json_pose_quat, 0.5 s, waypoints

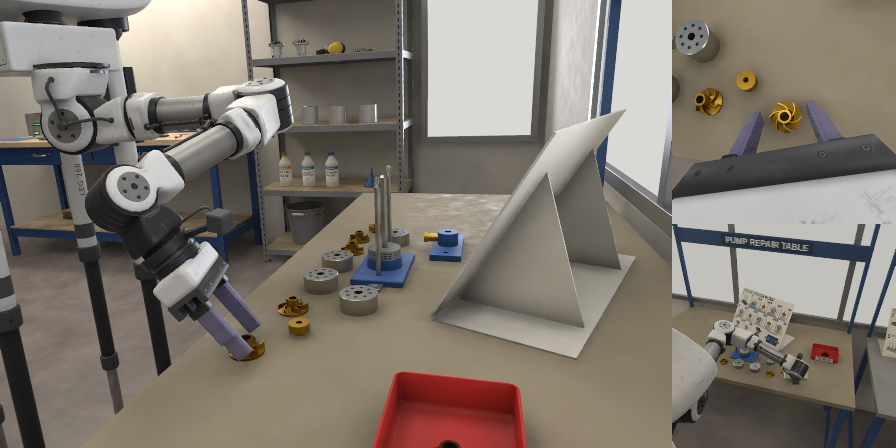R 753 -94 25, 46 34 -82, 60 -80 0, 61. Base. Camera 1200 -474 322, -59 76 -26, 80 60 -5
{"arm": {"position": [0.753, -0.094, 0.025], "rotation": [0.094, -0.905, -0.300, -0.288], "gripper": 0.061}, "base": [0.000, 0.000, 0.000]}

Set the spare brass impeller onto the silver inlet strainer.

{"arm": {"position": [0.754, -0.094, 0.016], "gripper": 0.034}}
